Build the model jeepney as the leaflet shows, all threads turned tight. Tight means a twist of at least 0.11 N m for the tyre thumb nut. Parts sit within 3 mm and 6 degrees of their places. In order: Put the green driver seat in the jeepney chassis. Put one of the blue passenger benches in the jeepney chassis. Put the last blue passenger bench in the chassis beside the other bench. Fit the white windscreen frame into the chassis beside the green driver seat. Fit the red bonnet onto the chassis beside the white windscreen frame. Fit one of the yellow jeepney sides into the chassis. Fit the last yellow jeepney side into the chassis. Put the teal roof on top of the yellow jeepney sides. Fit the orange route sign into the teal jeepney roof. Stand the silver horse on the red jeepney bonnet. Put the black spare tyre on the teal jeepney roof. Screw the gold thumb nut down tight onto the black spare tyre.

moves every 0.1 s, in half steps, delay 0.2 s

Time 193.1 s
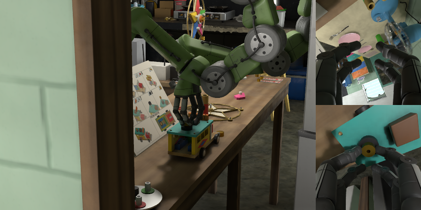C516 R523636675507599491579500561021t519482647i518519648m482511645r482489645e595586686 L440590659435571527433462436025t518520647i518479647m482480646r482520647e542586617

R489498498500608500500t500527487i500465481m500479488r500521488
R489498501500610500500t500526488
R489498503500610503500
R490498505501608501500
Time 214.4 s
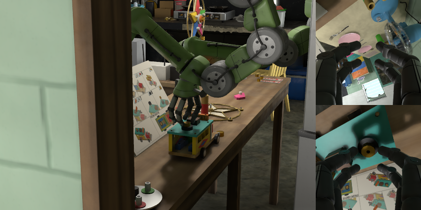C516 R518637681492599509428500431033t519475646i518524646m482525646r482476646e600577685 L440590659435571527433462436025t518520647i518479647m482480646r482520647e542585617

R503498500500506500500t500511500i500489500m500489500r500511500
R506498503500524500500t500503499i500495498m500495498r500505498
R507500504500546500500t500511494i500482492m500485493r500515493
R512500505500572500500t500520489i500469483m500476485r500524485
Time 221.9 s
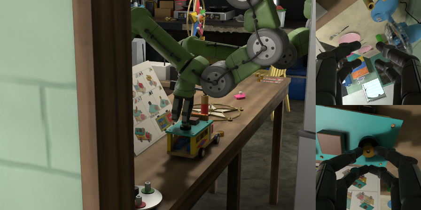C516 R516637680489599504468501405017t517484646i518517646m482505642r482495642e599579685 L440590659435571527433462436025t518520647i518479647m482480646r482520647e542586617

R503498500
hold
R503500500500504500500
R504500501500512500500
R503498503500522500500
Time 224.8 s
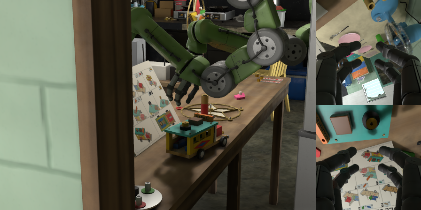C516 R514618689470594514436491423038t518472647i518527646m482526646r482474646e607576686 L440590659435571527433462436025t518520647i518479647m482480646r482520647e542586617

R500462572510518528500
R502466575511518526500
R505468578511520523500
R507470579511520523500
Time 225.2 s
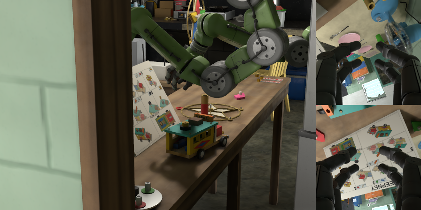C516 R513609705454585525429482432038t518472647i518527646m482527646r482473646e614578688 L440590659435571527433462436025t518520647i518479647m482480646r482520647e542586617

R510474582510520522500
R514476586509520519500
R517476588511520518500
R520478588509520517500
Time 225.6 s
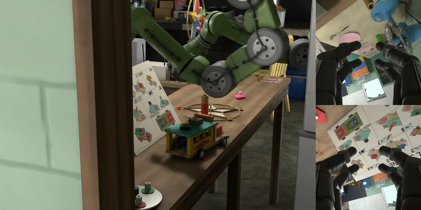C516 R515602726445573540423473443038t518472647i518527646m482527646r482473646e621581687 L440590659435571527433462436025t518520647i518479647m482480646r482520647e542586617

R524480589506520514500
R529480591505522512500
R533482592502522510500
R536484592499522507500
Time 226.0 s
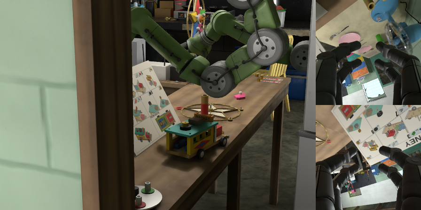C516 R519597744444566550419468452038t518472647i518527646m482527646r482473646e622582687 L440590659435571527433462436025t518520647i518479647m482480646r482520647e542586617

R542484591497520506500
R546486590496520504500
R548488587493520505500
R553490585490520505500
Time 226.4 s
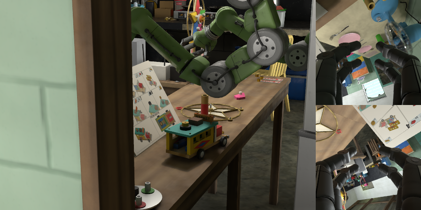C516 R527594765449564557414462465038t518472647i518527646m482527646r482473646e619582688 L440590659435571527433462436025t518520647i518479647m482480646r482520647e542586617

R557492581489520503500
R555496571487516502500
R550500558487514502500
R539506540490512502500
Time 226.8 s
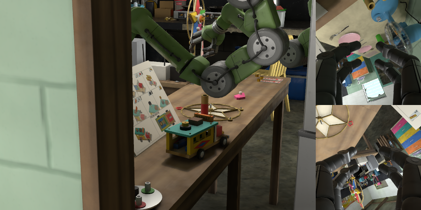C516 R538592783455567559411458481038t518472647i518527646m482527646r482473646e615580693 L440590659435571527433462436025t518520647i518479647m482480646r482520647e542586617

R528508525493508502500
R515506511
R506502503
hold
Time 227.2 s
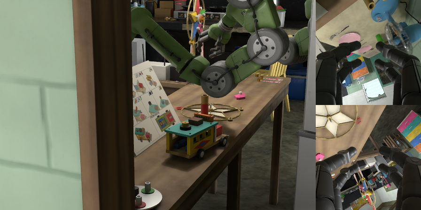C516 R546594792458571557411455491038t518472647i518527646m482527646r482473646e613579698 L440590659435571527433462436025t518520647i518479647m482480646r482520647e542586617

hold
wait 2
R500498497
hold
hold
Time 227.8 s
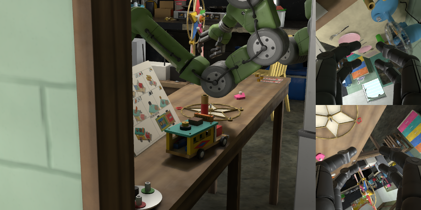C516 R546594792459571557411455491038t518472647i518527646m482527646r482473646e613579698 L440590659435571527433462436025t518520647i518479647m482480646r482520647e542586617

hold
hold
hold
hold
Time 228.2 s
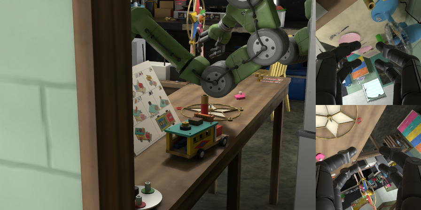C516 R546594792459571557411455491038t518472647i518527646m482527646r482473646e613579698 L440590659435571527433462436025t518520647i518479647m482480646r482520647e542586617

hold
hold
hold
hold
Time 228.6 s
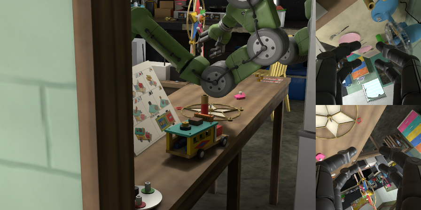C516 R546594792459571557411455491038t518472647i518527646m482527646r482473646e613579698 L440590659435571527433462436025t518520647i518479647m482480646r482520647e542586617

done
